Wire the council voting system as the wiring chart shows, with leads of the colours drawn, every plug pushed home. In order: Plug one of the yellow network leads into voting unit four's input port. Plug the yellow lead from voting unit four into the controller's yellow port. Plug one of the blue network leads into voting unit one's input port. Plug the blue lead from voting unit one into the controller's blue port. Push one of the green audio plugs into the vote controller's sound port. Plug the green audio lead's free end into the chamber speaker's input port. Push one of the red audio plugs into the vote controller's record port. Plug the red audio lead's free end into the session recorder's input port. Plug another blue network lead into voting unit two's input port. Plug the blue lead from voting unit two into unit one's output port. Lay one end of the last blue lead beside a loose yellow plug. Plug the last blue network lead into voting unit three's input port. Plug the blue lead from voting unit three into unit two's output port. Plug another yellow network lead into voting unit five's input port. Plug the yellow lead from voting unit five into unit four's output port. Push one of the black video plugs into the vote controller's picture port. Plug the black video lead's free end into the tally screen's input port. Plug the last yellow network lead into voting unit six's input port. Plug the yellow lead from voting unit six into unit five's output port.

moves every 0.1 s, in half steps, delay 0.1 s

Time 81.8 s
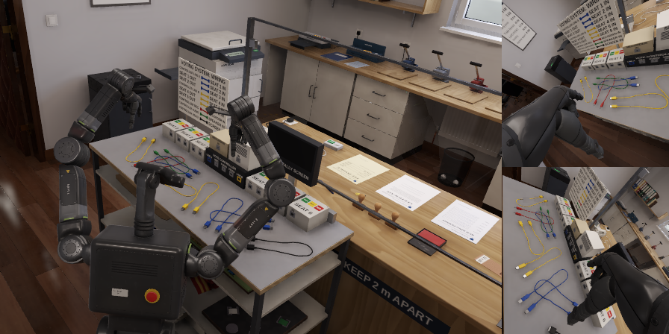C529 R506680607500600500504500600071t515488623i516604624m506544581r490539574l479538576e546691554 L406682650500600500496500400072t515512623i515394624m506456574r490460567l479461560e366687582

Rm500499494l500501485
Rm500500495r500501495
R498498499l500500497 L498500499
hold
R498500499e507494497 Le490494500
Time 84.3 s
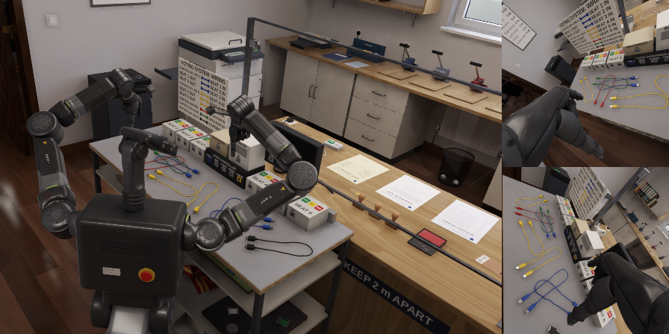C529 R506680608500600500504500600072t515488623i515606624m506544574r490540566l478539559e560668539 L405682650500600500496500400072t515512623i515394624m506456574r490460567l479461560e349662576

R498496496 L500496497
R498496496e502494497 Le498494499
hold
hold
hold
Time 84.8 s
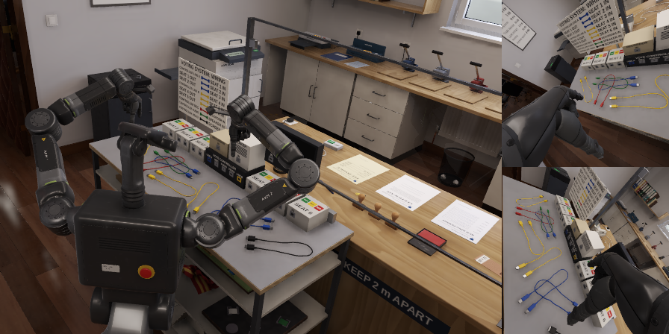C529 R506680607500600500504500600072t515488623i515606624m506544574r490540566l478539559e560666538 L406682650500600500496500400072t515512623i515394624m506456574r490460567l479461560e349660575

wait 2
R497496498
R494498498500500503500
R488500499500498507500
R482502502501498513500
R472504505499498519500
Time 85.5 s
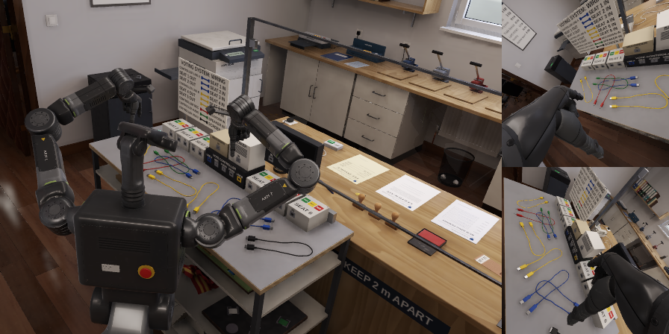C529 R505681608497600500504500600072t515488623i515606624m506544574r490540566l478539559e561667539 L406682650500600500496500400072t515512623i515394624m506456574r490460567l479461560e349660575

R464504506499498526500
R457502506498498530500
R449502506498498538500
R445498505495498545500e505514503
R440494504494498553500
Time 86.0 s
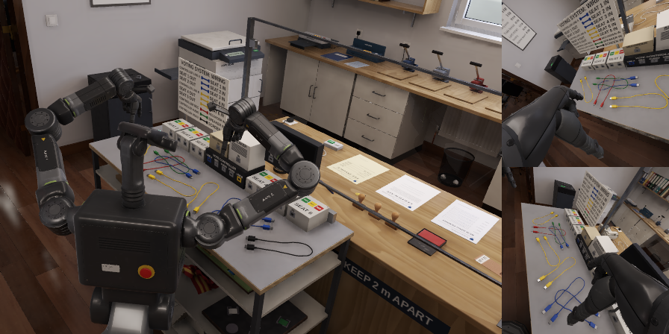C529 R493682610471596498501503600072t515488623i515606624m506544574r490540566l478539559e562671540 L406682650500600500496500400072t515512623i515394624m506456574r490460567l479461560e349660575

R438484505493500559500
R437478506488504565500
R440468509484506570500
R445456508483508576500
R456446510479510581500e510530500
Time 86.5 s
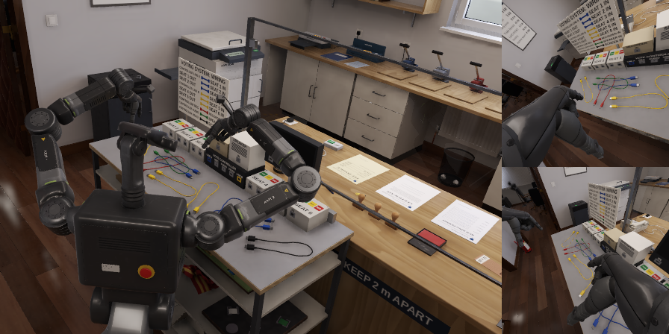C529 R476676612425566491499513599072t515488623i515606624m506544574r490540566l478539559e564678542 L406682650500600500496500400072t515512623i515394624m506456574r490460567l479461560e349660575

R468436514473512586500e510532500
R480430520466514592500e509534501
R497428528461516595500e508532499
R514430535453516599500e510534497
R531436539444516605500e508536499
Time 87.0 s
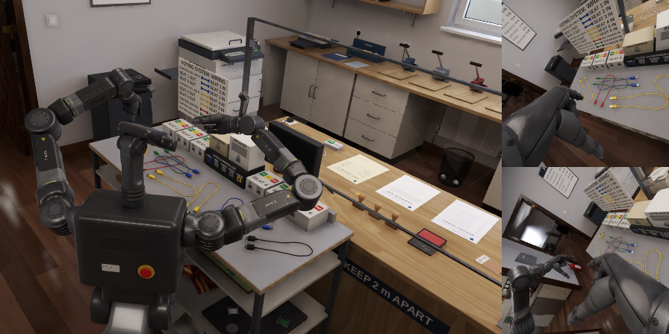C529 R470657617401491494491537592072t515488623i515606624m506544574r490540566l478539559e566686542 L406682650500600500496500400072t515512623i515394624m506456574r490460567l479461560e349660575

R543446543436514609500e507536500
R553466546431512610500e504534498
R561484549424508613500 L497498498
R569504552421504618500
R574524551421504621500
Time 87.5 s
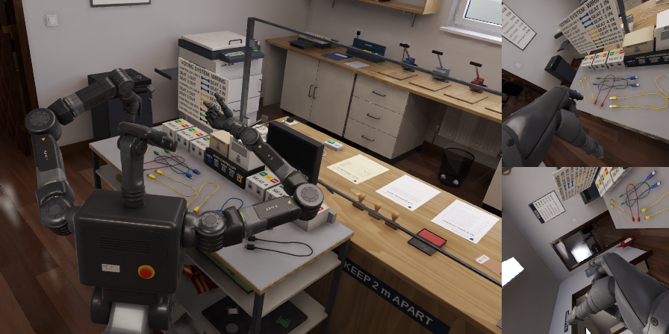C529 R485645631451420534449558563072t515488623i515606624m506544574r490540566l478539559e567694542 L406682650500600500496500400072t515512623i515394624m506456574r490460567l479461560e349660575

R580546553424506620500e502534504
R590562552427514620500e498524506
R600574552431524610500e497522508
R607582547435534594500e495518511
R611588540439540575500e495516511
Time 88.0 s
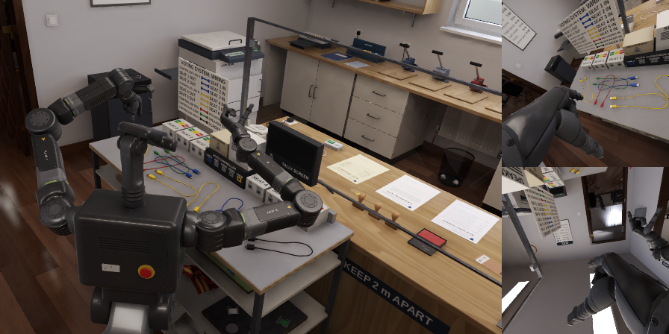C529 R512661647534452581413516546072t515488623i515606624m506544574r490540566l478539559e567700543 L406682650500600500496500400072t515512623i515394624m506456574r490460567l479461560e349660575

R611588530442540557500e496516509
R608590518440538543500e496516509
R595590504440532533500e495512511
R579584493439522527500e497508505
R564584482437514526500e497508505
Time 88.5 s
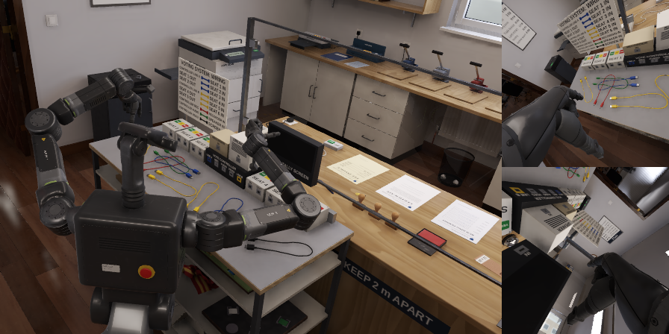C529 R540687652568517571427511567072t515488623i515606624m506544574r490540566l478539559e566704544 L406682650500600500496500400072t515512623i515394624m506456574r490460567l479461560e349660575

R547578475440504526500e497510505
R530574468443496525500e496510509
R517562463448488524500e496508509
R503552458453484525500e497512505
R495540455459480527500e497508505
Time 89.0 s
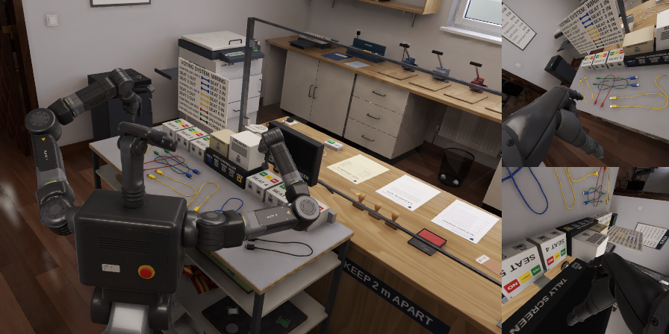C529 R550708644558563552421526556072t515488623i515606624m506544574r490540566l478539559e566706545 L406682650500600500496500400072t515512623i515394624m506456574r490460567l479461560e349660575

R490530456463476528500e497508505
R487522456469474527500e498508503
R485514460473472525500e497506505
R484508461477472525500e497506505
R484502464483474524500e498506503
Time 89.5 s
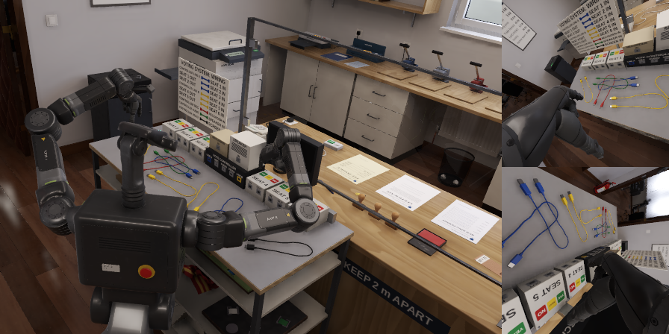C529 R546716633530586540406519529072t515488623i515606624m506544574r490540566l478539559e565708546 L406682650500600500496500400072t515512623i515394624m506456574r490460567l479461560e349660575

R486498468488476521500e498508503
R488494472490478517500
R489494475491482516500
R491492479493486513500
R493494483496488509500
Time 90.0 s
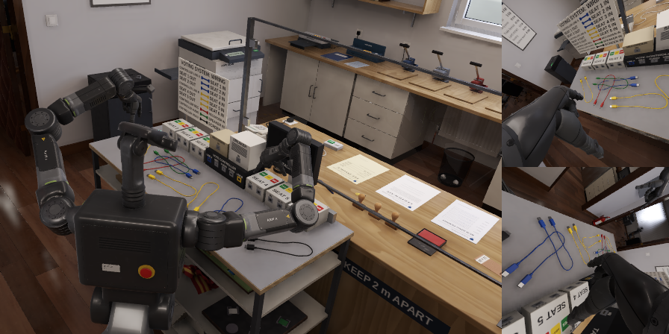C529 R543716626507593535400504509072t515488623i515606624m506544574r490540566l478539559e565709546 L406682650500600500496500400072t515512623i515394624m506456574r490460567l479461560e349660575

R495494489498492506500
R495496494499496504500
R497496498
hold
hold
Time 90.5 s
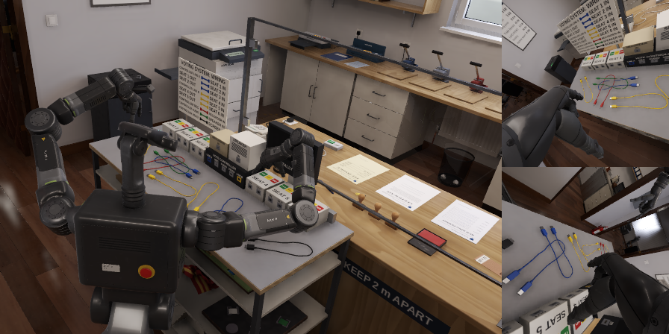C529 R542716624501594534400500504072t515488623i515606624m506544574r490540566l478539559e565710546 L406682650500600500496500400072t515512623i515394624m506456574r490460567l479461560e349660575

hold
hold
hold
R495494497
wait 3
L479508492500500503500t500497501i500503501
L456520486501498506500t500491502i500508502
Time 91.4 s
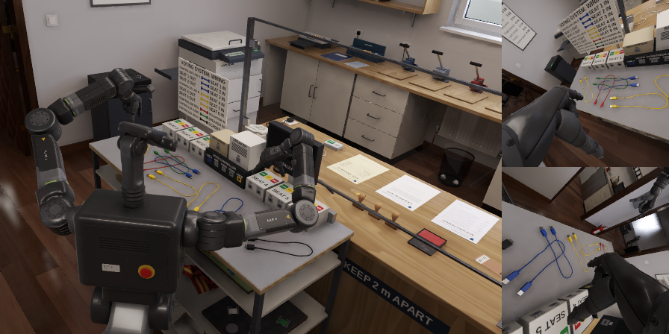C529 R542715624501594534400500504072t515488623i515606624m506544574r490540566l478539559e565710546 L405682649499600500496500400071t515512623i515395624m506456574r490460567l479461560e348660575

L430532482501496508500t500489501i500511501
L416540477500496510500t500488500i500513500
L404546476500496514500t500490500i500511500e436524466
L401550473498496516500t500489500i500512500e436524462
R500498497 L399548472500496517500t500487500i500513500e437526460
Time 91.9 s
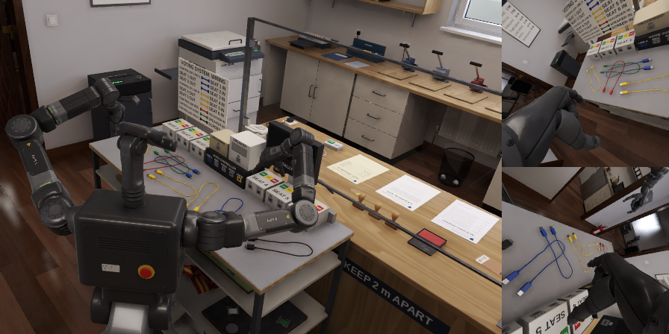C529 R541715624501594534400500504072t515488623i515606624m506544574r490540566l478539559e565710546 L383693644489599500499500400043t515494625i515415626m506456574r490460567l479461560e332666568

L399548472500496517500t500489500i500512500e440530460
L399550472500494517500t500490500i500511500e446530459
L399552472499494519500t500491500i500505500
L401550473499494519500t499500500i500501500
L403550475499494519500t500497499i500507499m500500499r500500499
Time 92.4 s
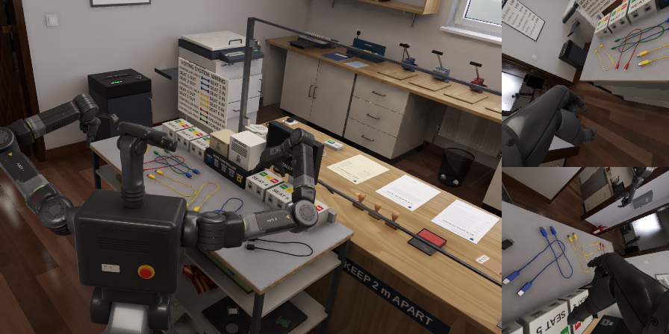C529 R541715624501594534400500504072t515488623i515606624m506544574r490540566l478539559e565710546 L355707637472596499504500400023t515480625i515428625m506456574r490460567l479461560e318675557

L401550473499494519500t500498500i500502500m500500501
L401550473498494520500t500496500i500502500m500500501
L401550473498494520500t501490498i501507498m500500498r500499498l500499498e467530454
L399552472498494520500t500499500i500501500m500500499r500499500l500499500
L401550473499494522500t500501500i499498500m500500501r500500501l500500501
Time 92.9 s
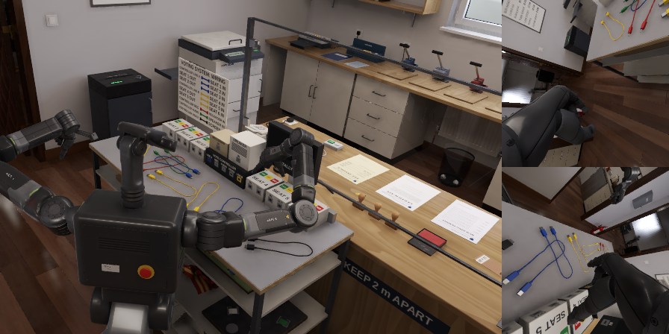C529 R541715624501594534400500504072t515488623i515606624m506544574r490540566l478539559e565710546 L332719632457590496509500400012t516473624i516435624m506457573r490459565l479461558e309684545

L401552473498494520500
L403550475499494519500m500500501
L401550473499494519500
L401550473498494520500
L401552473497496518500
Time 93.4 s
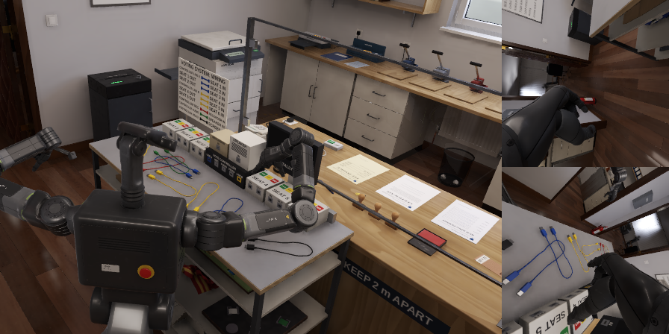C529 R541715624501594534400500504072t515488623i515606624m506544574r490540566l478539559e565710546 L306732625443582492514500401017t515476624i515431625m506457575r490460566l479461560e303694534

L401552473497496518500
L401550473498494516500
L403550475498494516500
L404548476500496514500
L421538480499498512500
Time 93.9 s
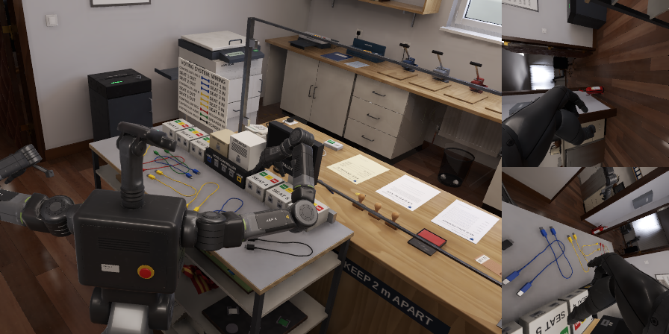C529 R541715624501594534400500504072t515488623i515606624m506544574r490540566l478539559e565710546 L281745619433573488518500402017t515476624i515431625m506457575r490460566l479461560e301701525

L440528484499498509500
L464518489
L482510494500500503500
L494502498500500503500
hold
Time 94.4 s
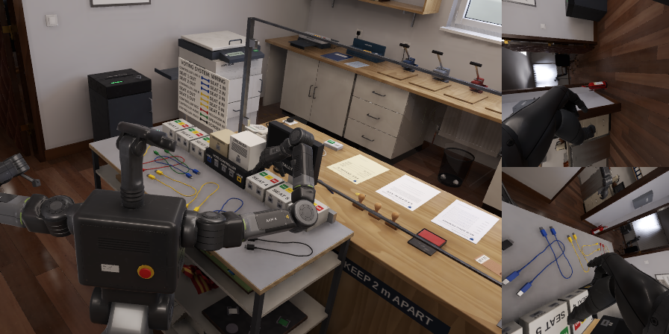C529 R541715624502594534400500504072t515488623i515606624m506544574r490540566l478539559e565710546 L271750617430570487519500402017t515476624i515431625m506457575r490460566l479461560e300702523

hold
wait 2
L501496498
L502494497
hold
hold
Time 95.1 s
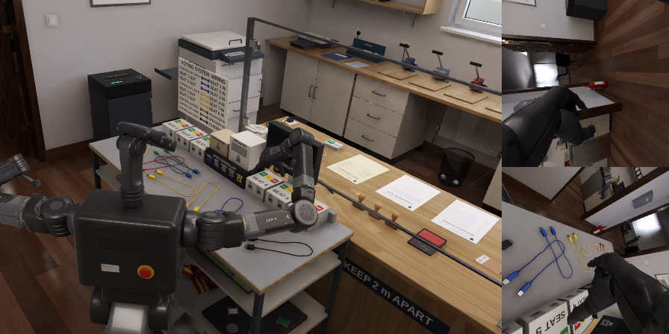C529 R541715624502594534400500504072t515488623i515606624m506544574r490540566l478539559e565710546 L271749617429569486519500402017t515476624i515431625m506457575r490460566l479461560e300702522

hold
B500499497
B500498489
B500496478
B500493466
B500490455
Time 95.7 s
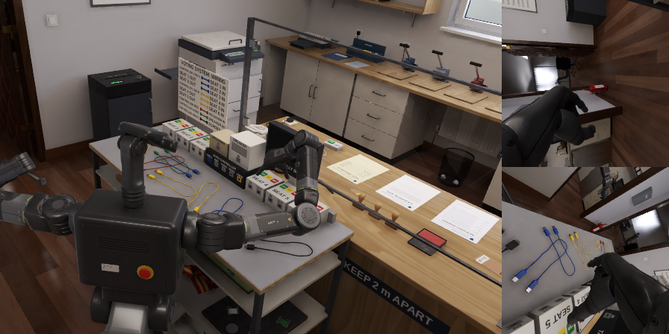C529 R552715616504594534401500512072t515488623i515606624m506544574r490540566l478539559e569710539 L282750629429570492512500401017t515476624i515431625m506457575r490460566l479461560e303702530

B501489445
B501488437
B500486430
B499484424
L502496497 B500484422
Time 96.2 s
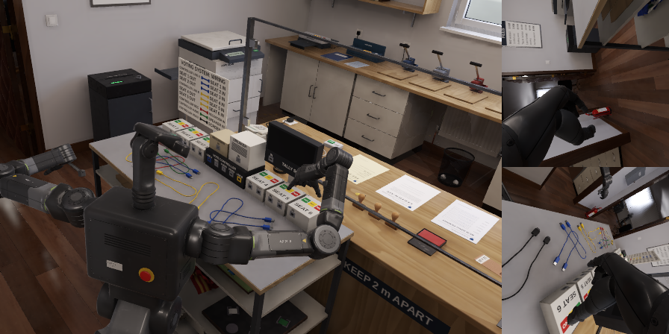C529 R581715587512594532406500534072t515488623i515606624m506544574r490540566l478539559e581710506 L321750660429570508489500401017t515476624i515431625m506457575r490460566l479461560e321702561

B500484421
B500484421
B500485424
B500486427
B500486433
